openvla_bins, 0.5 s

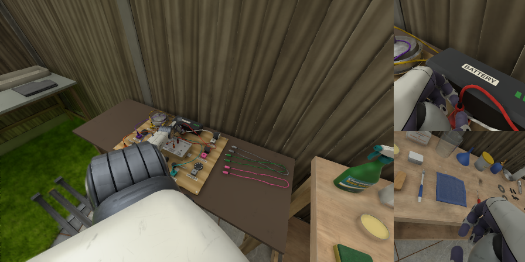R 538 468 24, 0 73 68, 85 -36 38, 6, tips 18 32 106, 18 62 108, 7 44 74, -10 40 66, -22 39 59. L -96 -6 1043, 57 32 76, 45 65 -61, 1, tips 20 -36 106, 18 -59 108, 7 -45 63, -10 -42 57, -22 -41 51. Base. Head 58 43. Camera 1558, 0 -73 -69

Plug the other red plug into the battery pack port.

128 128 128 128 128 128 18 128 128 128 128 128 128 128 128 128 128 128 128 128 128 128 128 131 131 135 106 111 0 128 128 128 128 128 128 128 128 128 128 128 128 128 128 128 128 128 128 128 128
